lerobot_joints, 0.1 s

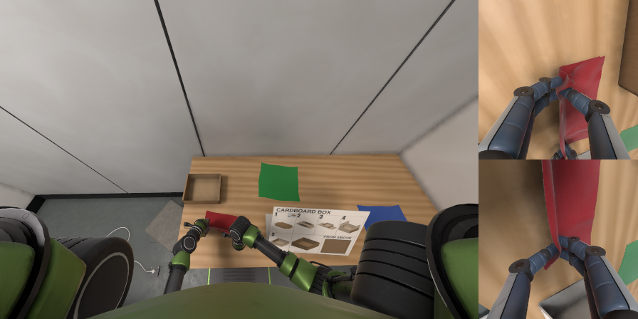R joints -54 -16 98 16 -91 63, 256 -11 31, 37 -7 -93, 91 -16 37, 0, tips 0 -6 146, 12 5 147, -12 6 147. L joints 1 -39 105 50 -22 119, 289 179 30, 22 -9 -97, 91 -33 24, 0, tips 0 8 145, 12 -2 147, -12 -2 147. Torso joints 757. Base. Camera 102 0 971, 56 0 -83, -1 -100 0
{"right_j1.pos": -53.5, "right_j2.pos": -16.0, "right_j3.pos": 98.3, "right_j4.pos": 15.8, "right_j5.pos": -91.0, "right_j6.pos": 62.7, "right_grip.pos": 0, "right_thumb_x.pos": 0.0, "right_thumb_y.pos": -6.4, "right_thumb_z.pos": 146.0, "right_index_x.pos": 11.5, "right_index_y.pos": 5.0, "right_index_z.pos": 146.9, "right_middle_x.pos": -11.5, "right_middle_y.pos": 5.6, "right_middle_z.pos": 147.2, "left_j1.pos": 0.5, "left_j2.pos": -38.6, "left_j3.pos": 104.9, "left_j4.pos": 50.4, "left_j5.pos": -21.8, "left_j6.pos": 119.3, "left_grip.pos": 0, "left_thumb_x.pos": 0.0, "left_thumb_y.pos": 8.0, "left_thumb_z.pos": 145.2, "left_index_x.pos": 11.5, "left_index_y.pos": -2.1, "left_index_z.pos": 146.9, "left_middle_x.pos": -11.5, "left_middle_y.pos": -2.4, "left_middle_z.pos": 146.8, "t1.pos": 756.7, "forward.pos": 0.0, "left.pos": 0.0, "turn_left.pos": 0.0}

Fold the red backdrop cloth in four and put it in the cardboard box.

{"right_j1.pos": -54.9, "right_j2.pos": -16.4, "right_j3.pos": 97.4, "right_j4.pos": 16.1, "right_j5.pos": -89.4, "right_j6.pos": 63.8, "right_grip.pos": 0, "right_thumb_x.pos": 0.0, "right_thumb_y.pos": 18.3, "right_thumb_z.pos": 131.6, "right_index_x.pos": 11.5, "right_index_y.pos": -13.9, "right_index_z.pos": 137.2, "right_middle_x.pos": -11.5, "right_middle_y.pos": -14.2, "right_middle_z.pos": 137.1, "left_j1.pos": 1.5, "left_j2.pos": -38.9, "left_j3.pos": 103.8, "left_j4.pos": 54.3, "left_j5.pos": -21.7, "left_j6.pos": 114.6, "left_grip.pos": 0, "left_thumb_x.pos": 0.0, "left_thumb_y.pos": -15.0, "left_thumb_z.pos": 132.3, "left_index_x.pos": 11.5, "left_index_y.pos": 16.6, "left_index_z.pos": 136.4, "left_middle_x.pos": -11.5, "left_middle_y.pos": 15.9, "left_middle_z.pos": 136.4, "t1.pos": 756.7, "forward.pos": -0.1, "left.pos": 0.0, "turn_left.pos": 0.0}
